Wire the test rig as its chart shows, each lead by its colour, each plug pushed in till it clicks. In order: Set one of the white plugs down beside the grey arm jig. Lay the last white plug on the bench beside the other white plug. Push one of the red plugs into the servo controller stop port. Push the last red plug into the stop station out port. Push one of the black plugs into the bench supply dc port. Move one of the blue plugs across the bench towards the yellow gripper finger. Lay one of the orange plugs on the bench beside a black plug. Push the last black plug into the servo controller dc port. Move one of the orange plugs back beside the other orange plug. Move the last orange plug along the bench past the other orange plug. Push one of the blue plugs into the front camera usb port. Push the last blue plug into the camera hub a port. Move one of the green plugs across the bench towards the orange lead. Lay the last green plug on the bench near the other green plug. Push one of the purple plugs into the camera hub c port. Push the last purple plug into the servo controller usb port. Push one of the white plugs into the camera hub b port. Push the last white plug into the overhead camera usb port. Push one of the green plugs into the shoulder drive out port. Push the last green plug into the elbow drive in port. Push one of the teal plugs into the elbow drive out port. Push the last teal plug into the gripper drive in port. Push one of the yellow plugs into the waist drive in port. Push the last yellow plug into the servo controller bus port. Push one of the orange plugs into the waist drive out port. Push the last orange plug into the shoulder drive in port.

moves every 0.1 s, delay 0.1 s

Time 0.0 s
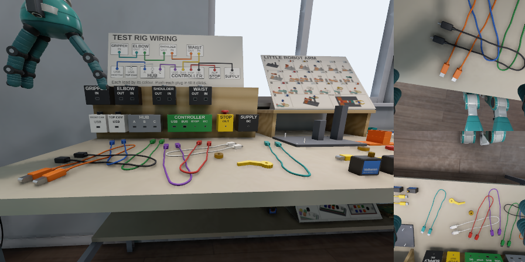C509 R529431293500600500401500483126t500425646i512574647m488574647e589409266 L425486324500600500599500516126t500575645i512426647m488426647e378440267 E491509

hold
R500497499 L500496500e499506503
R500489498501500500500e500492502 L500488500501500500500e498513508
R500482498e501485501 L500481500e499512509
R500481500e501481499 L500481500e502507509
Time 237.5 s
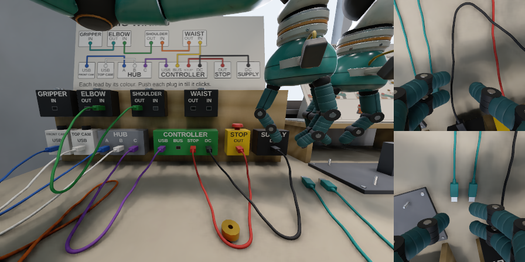C509 R564513317501599513403498524021t500480646i512519647m488519646e622455264 L536513309507599509412502547020t500519645i512482647m488482646e457459303 E500509

R504506499499497500500 L503510500
R505508499499496500500 L504512500500501500500
R504507499499496501500 L504510500
R503504499 L502506500
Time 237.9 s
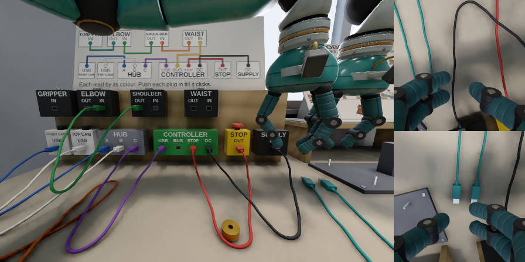C509 R566515317501599512402498521021t500480646i512519647m488519646e623456263 L537515309507599509412502548020t500519645i512482647m488482646e458461303 E500509

hold
hold
hold
R500511500
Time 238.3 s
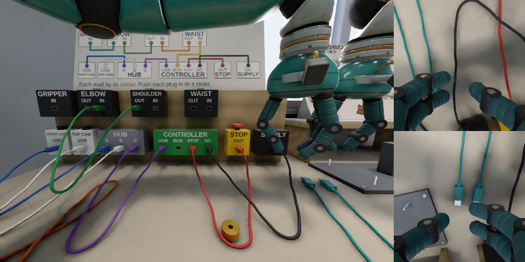C509 R567516316500599511402498519021t500480646i512519647m488519646e624456262 L538517309507599509412502548020t500519645i512482647m488482646e459462303 E500509

R501523500
R501530500
R500532500
R499532500
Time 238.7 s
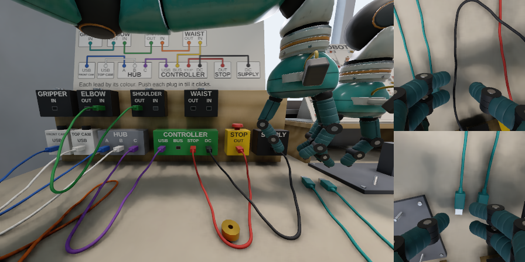C509 R567526316500599511402498519021t500480646i512519647m488519646e624459263 L538517309507599509412502548020t500519645i512482647m488482646e459462303 E500509

R500530500
R500522500
R500513500
R500506499
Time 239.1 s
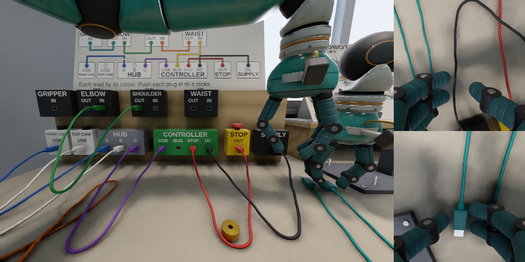C509 R567538317500599511402498519021t500480646i512519647m488519646e624464264 L537517309507599509412502548020t500519645i512482647m488482646e459462303 E500509

hold
hold
Rt500504500i500496500m500496500
Rt500505500m500495500
Rt500505500i500495500
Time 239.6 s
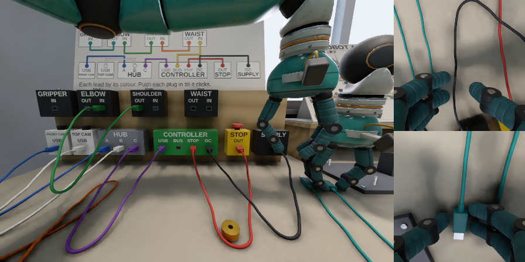C509 R567538317500599512402498519021t500481646i512518646m488518647e624464264 L537517309507599509412502548020t500519645i512482647m488482646e459462303 E500509

Rt500505500i500495500m500495500
Rt500501500i500495500m500495500
R501502500t500506498i500496499m500496499
Rt500517492i500488495m500489495
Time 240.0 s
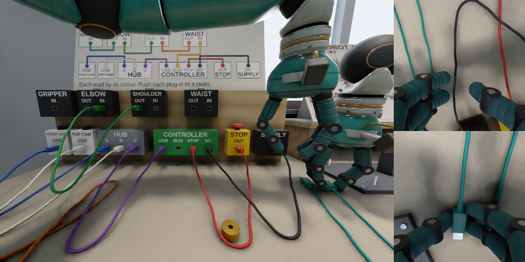C509 R567538317500599512402497519013t500484646i512515647m488514647e624464265 L538517309507599509412502548020t500519645i512482647m488482646e459462303 E500509

Rt500527486i500481491m500481491
R501500500t500528484i500479490m500479489
R501491500i500479490m500478489
R503483499t500524487i500481492m500480491 L503500502
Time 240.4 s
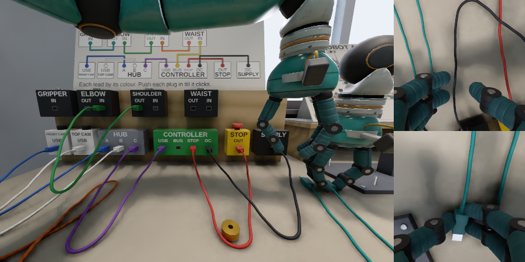C509 R567538316500599511402498519008t500488644i512513646m488513646e624464264 L538517309507599509412502548020t500519645i512482647m488482646e459462303 E500509

R512482492t500518491i500486494m500484493 L515500507
R523486484 L528500513
R531492479 L536500516
R532498478 L537500518
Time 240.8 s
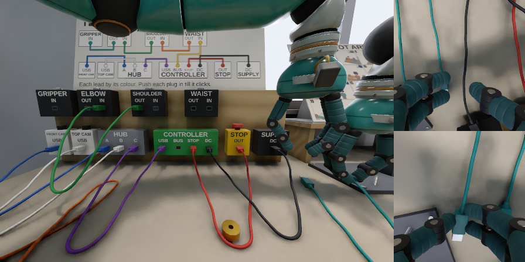C509 R574531312500599512402498519008t500488644i512513646m488513647e626459257 L546518313507599508412502548020t500519645i512482647m488482646e465463301 E500509

R526500483 L530500515
R517501488499500500500 L521499511
R508500494 L511500506
R503500498 L504500502
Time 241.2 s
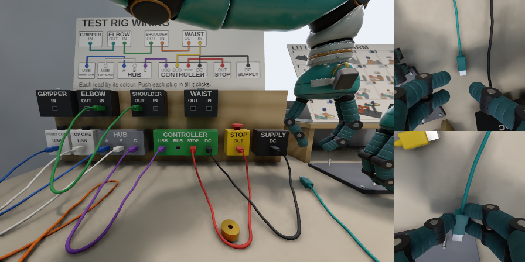C509 R584531305500599511402498519008t500488644i512513646m488513647e630453244 L557517319506599508412502548020t500519645i512482647m488482646e481463293 E500509

hold
hold
L498511500500498500500
L496523500500496500500
L497531500e495514504
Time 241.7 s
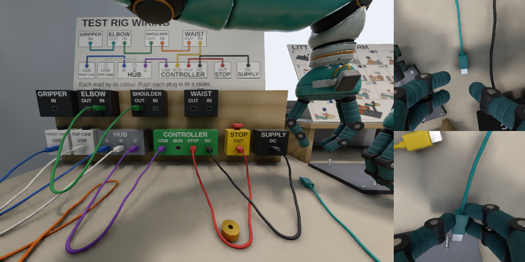C509 R584531305500599511402498519008t500488644i512513646m488513647e630453243 L558518319507599509412502548020t500519645i512482647m488482646e482464292 E500509

L499532500
L499532500500499500500
L500530500
L500523500
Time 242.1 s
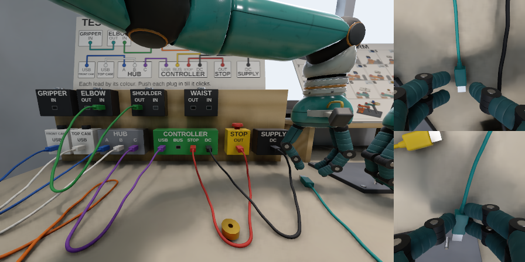C509 R584531305500599511402498519008t500488644i512513646m488513647e630453243 L557533319506599509410502545020t500519645i512482647m488482646e481471293 E500509

L500514500
L500506500
Li500499500
hold
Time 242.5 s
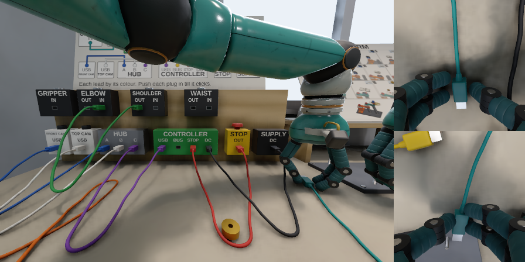C509 R584531305500599511402498519008t500488644i512513646m488513647e630453243 L557539319507599509410502544020t500519645i512483646m488482646e481475293 E500509

hold
Lt500496500i500503500m500505500
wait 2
Lt500496500i500504500m500505500
Lt500501500m500505500
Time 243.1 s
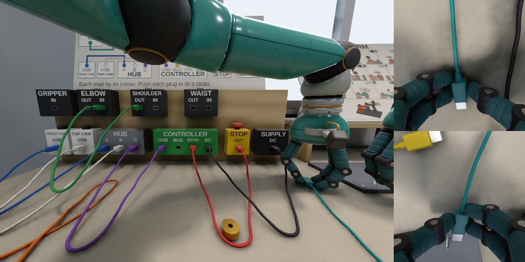C509 R584531305500599511402498519008t500488644i512513646m488513647e630453243 L557539319507599509410502544014t500516645i512484646m488486647e481475293 E500509

Lm500500499
Lt500494498i500503499m500505498
Lt500482493i500511496m500513495
Lt500473487i500519492m500520491
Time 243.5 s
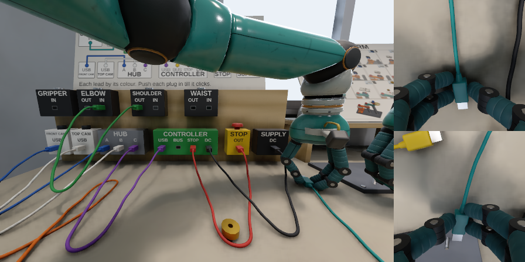C509 R584531305500599511402498519008t500488644i512513646m488513647e630453243 L557539319507599509410502544013t500517645i512485646m488487646e481475293 E500509

Lt500473485i500520491m500522489
R500495500 L500496500t500474485i500520491m500523489
R500487500 L500488500
R500477500 L500477500t500477487i500518492m500521490
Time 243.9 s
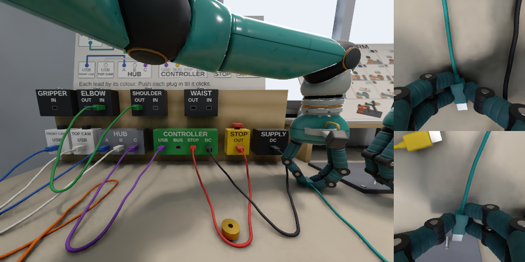C509 R584530305500599511402498519008t500488644i512513646m488513647e630453243 L557539319506599509410502544008t500512644i512487645m488488646e481475293 E500509

R500468500 L500467500t500482492i500513495m500517493
R500462501 L500462500e499476499
R500461501 L500460500
R501463500 L500460500t500482491
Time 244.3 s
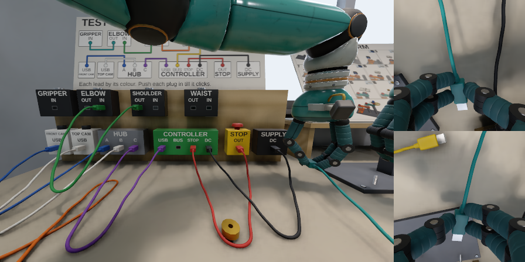C509 R584517305500599511402498519008t500488644i512513646m488513647e630450240 L557526319507599509410502544008t500513644i512487646m488488647e481468293 E500509

R501467500 L500461499
R500476501 L500462500
R499489500 L500466500
R500491500 L500470500
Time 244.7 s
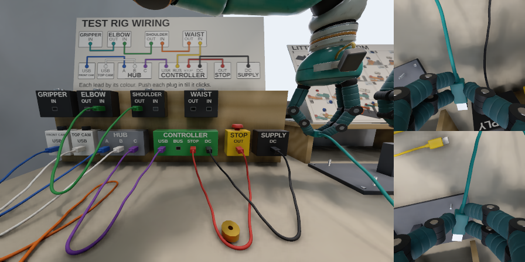C509 R584503305500599511402498519008t500488644i512513646m488513647e629448239 L557509319507599509410502544008t500513644i512487646m488488647e482458292 E500509

R500482500 L500471500
R496469501 L496466500500501500500
R491457502500501500500 L490457500
R480457504 L479458502500501499500e482474505
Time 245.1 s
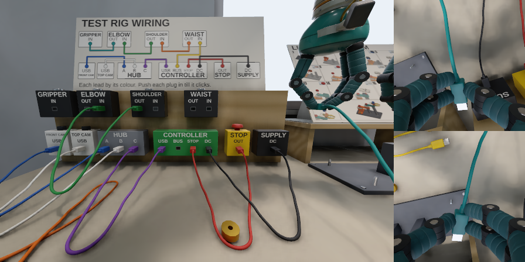C509 R583495305500599511402498519008t500488644i512513646m488513647e629448240 L556495319507599509411502545008t500513644i512487646m488488647e483451289 E500509

R467468506500502500500t500521489i500483493m500482492e489498536 L466468504500502499500
R456482507500502500500t500524487i500481492m500480491 L454481506499503500500t500480490i500515494m500518492
R450492508500502500500t500523488i500482492 L448492506499504500500t500478488i500517492m500521490
R448500508500502501500t500518491i500486494m500484493 L446500506499504499500t500475486i500519491m500523489
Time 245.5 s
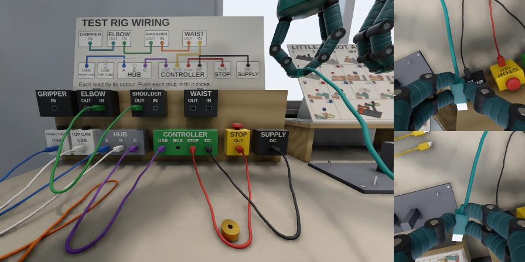C509 R570480307499599512402497521008t500488644i512513646m488513647e624446255 L542480321508599509412503547008t500513644i512487646m488488647e469442295 E500509

R447500508501503501500 L446501506499504499500t500474485i500520490
R447500507501503501500 L446501506499504500500i500520491
R448500507500502501500t500519491e465495538 L446500506499504500500e448505507
R448500508500502501500e463493534 L446500506499504500500t500477487i500518492m500522490e448504503
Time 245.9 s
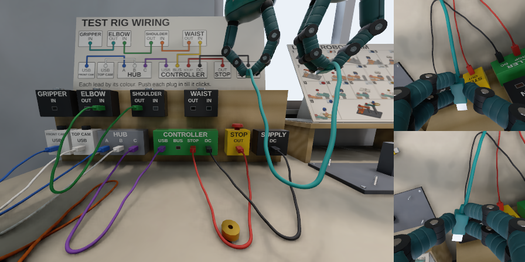C509 R547480310499599512403496525008t500488644i512513646m488513647e612447276 L518480323510599508415504553007t500512644i512487646m488487647e444446303 E500509

R447500508501502501500 L446500506499504500500t500481491i500515494m500518492e448499496
R447501507501502502500 L446500506499504499500t500482491i500514494e446497491
R447500507501502502500 L446500506499504499500e450500489
R448500507501502501500 L446501506499504500500
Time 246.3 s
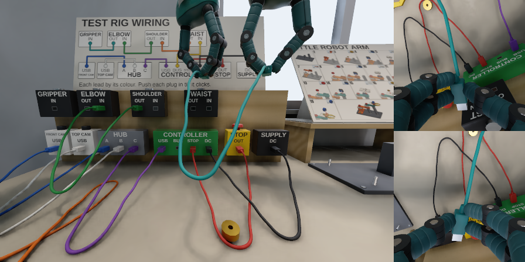C509 R523480314498599512404495528008t500488645i512513646m488513647e594444290 L494480326512599506419506558008t500512644i512487646m488487647e420446302 E500509

R449500507501503501500 L447500506500504500500
R455500506 L454499505500503500500
R466500505500501501500 L464500503499502500500
R480500503501501501500 L479500502499502500500
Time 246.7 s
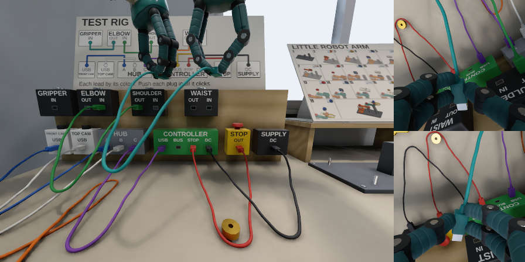C509 R504480317498599513405494531008t500488645i512513646m488513647e574442299 L474480328513599506422507562008t500512644i512487646m488487647e401449296 E500509

R492500501 L492500501
hold
hold
hold
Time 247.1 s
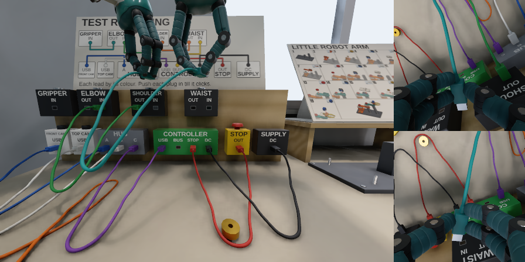C509 R496479318497599514406493532008t500488645i512513646m488513647e568442300 L466480329513599504423507564008t500512644i512487646m488487647e397450294 E500509

hold
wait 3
B500500501
B500502508
B501504521
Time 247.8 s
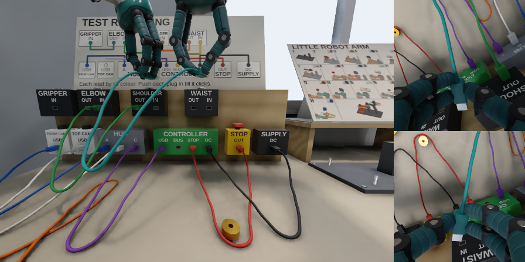C509 R496479318497599514406493532008t500488645i512513646m488513647e569442300 L466480329513599504423507563008t500512644i512487646m488487647e397450294 E500509

B502507536
B502510549
B502513559
B503514567
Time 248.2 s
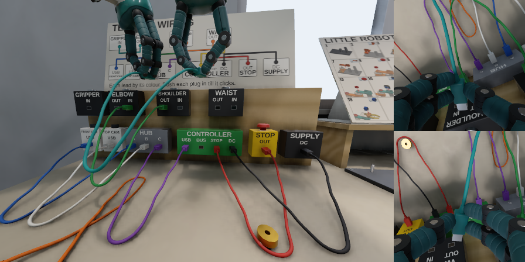C509 R496480318497599514406493532008t500488645i512513646m488513647e571442298 L466480329513599504423507563008t500512644i512487646m488487647e400449296 E500509

B503514570
B502514570
B502514568
B502513562
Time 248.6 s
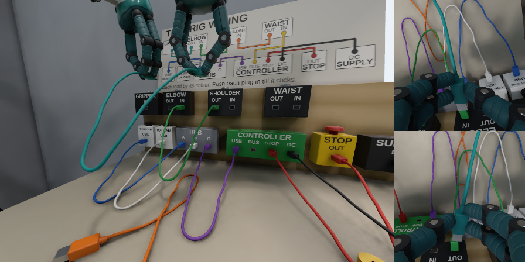C509 R496480318497599514406493532008t500488645i512513646m488513647e572442298 L466480329513599504423507563008t500512644i512487646m488487647e400450296 E500509

R500500500 B502511553
B502508541
B502505527
B501503512
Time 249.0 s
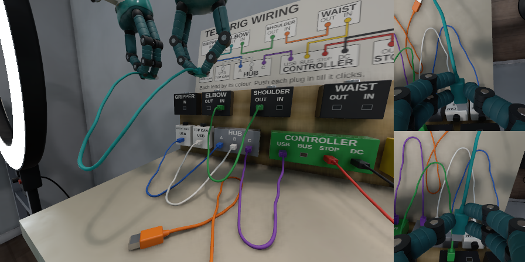C509 R496480318497599514406493532008t500488645i512513646m488513647e570442299 L466480329513599504423508563008t500512644i512487646m488487647e398450295 E500509

hold
hold
hold
hold
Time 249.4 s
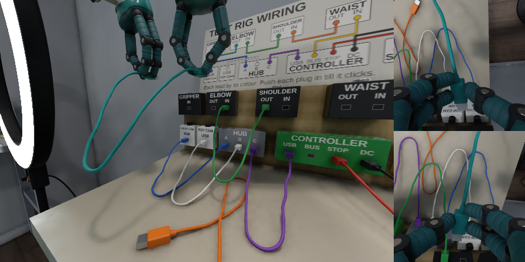C509 R496480318497599514406493532008t500488645i512513646m488513647e569442300 L466480329513599504423507563008t500512644i512487646m488487647e397450294 E500509

hold
hold
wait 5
R501500509 L502500511
R503500519 L505500524
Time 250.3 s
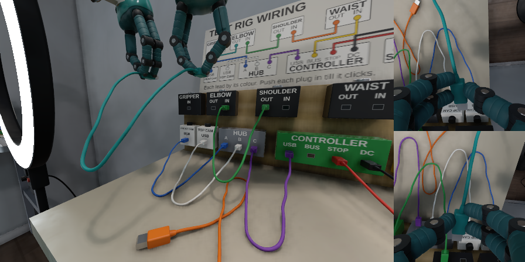C509 R496480318497599514406493532008t500488645i512513646m488513647e569442300 L466480329513599504423507563008t500512644i512487646m488487647e397450294 E500509

R504501529 L508500537
R505501537 L510501546
R506506540 L511507547t500481490i500515494
R507513539t500520490i500484494m500483493 L510516544t500478488i500517492m500521490
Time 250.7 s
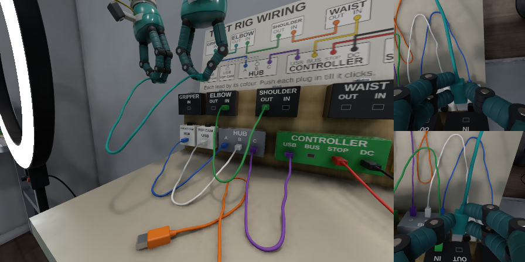C509 R498480330497599513406493532008t500488645i512513646m488513647e567444301 L469480344513599504423508563008t500512644i512487646m488487647e407450299 E500509

R509525535t500523488i500482492m500481491 L507527534t500475486i500519491m500523489e521508508
R509534529t500525486i500480491m500479490 L504536522t500474485i500520490m500524488
R507532519i500481491 L502533511
R505524511t500522489i500483493m500481492 L501526503t500477487i500518492m500522490
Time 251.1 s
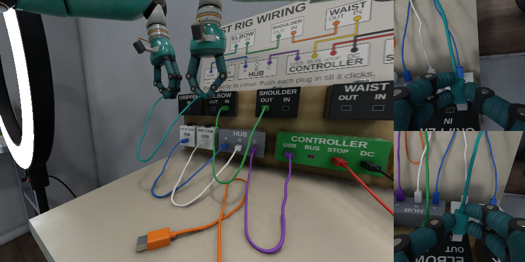C509 R501490345497599513406493532008t500488645i512513646m488513647e566451303 L472491359513599504423508563007t500512644i512487646m488487647e417454303 E500509

R503512505t500519491i500486494m500484493 L500512500t500482492i500513495m500517493
hold
L500500500t500482491
Li500514494
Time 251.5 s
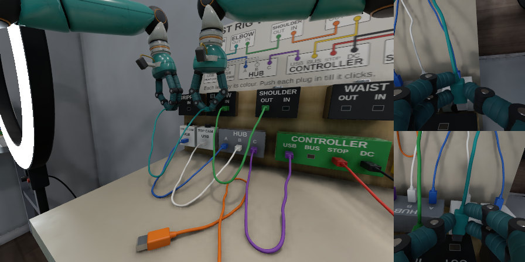C509 R503497348497599514406493532008t500488645i512513646m488513647e567454303 L473498360513599504423507563008t500512644i512487646m488487647e416458303 E500509

hold
hold
hold
L501499500
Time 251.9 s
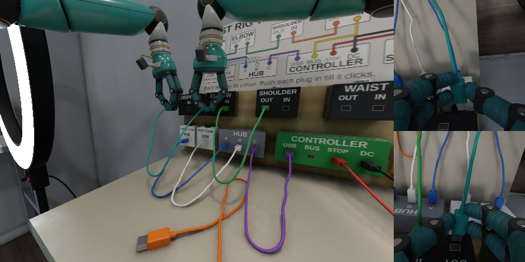C509 R503497348497599514406493532008t500488645i512513646m488513647e567454303 L473498360513599504423507563008t500512644i512487646m488487647e416458303 E500509

hold
hold
hold
hold
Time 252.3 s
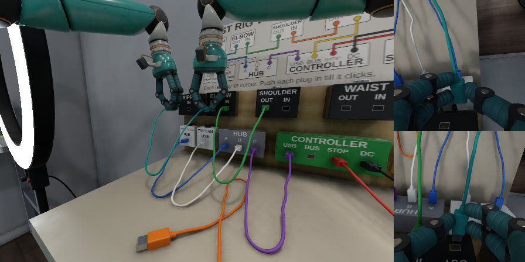C509 R503497348497599514406493532008t500488645i512513646m488513647e567454303 L473498360513599504423507563008t500512644i512487646m488487647e416458304 E500509

hold
hold
hold
R501500502499499500500
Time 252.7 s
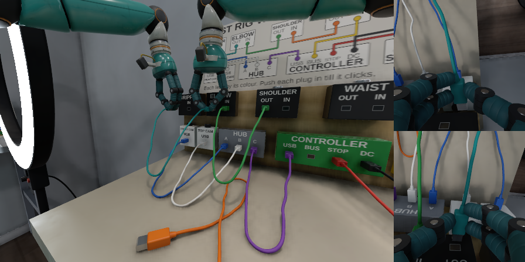C509 R503497348497599514406493532008t500488645i512513646m488513647e567454303 L473498360513599504423507563008t500512644i512487646m488487647e416458304 E500509

R502500504499498500500
R503500504499498500500
R504499504499498500500
R503499505
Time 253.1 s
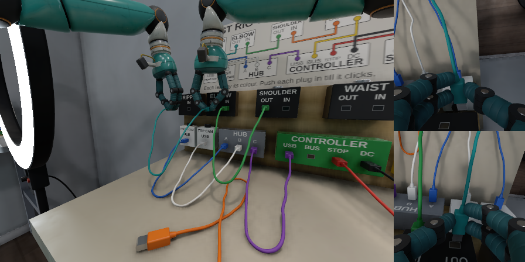C509 R504497350497599513405493530008t500488645i512513646m488513647e567455303 L473498360513599504423507563008t500512644i512487646m488487647e416458304 E500509

R503500505
R502500504
R503500504
R503500505
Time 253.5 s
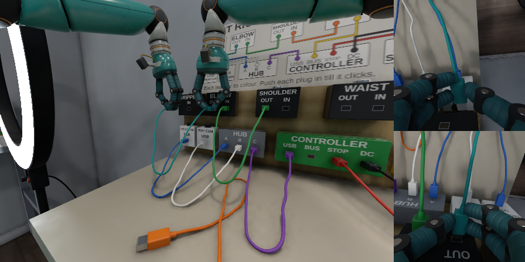C509 R505497352496599512405493529008t500488645i512513646m488513647e567455304 L473498360513599504423507563008t500512644i512487646m488487647e416458304 E500509

R503500506t500520489i500484493m500483492
R504501507t500523488i500482492m500480491
R504501506t500525486i500480491m500478490
R504500507t500526485i500479490m500477489
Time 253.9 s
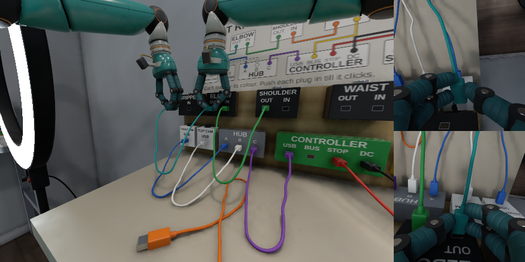C509 R506497353496599512405493529008t500488645i512513646m488513647e567455304 L473498360513599504423507563008t500512644i512487646m488487647e416458304 E500509

R505500509
R506501510
R507501511
R506501510
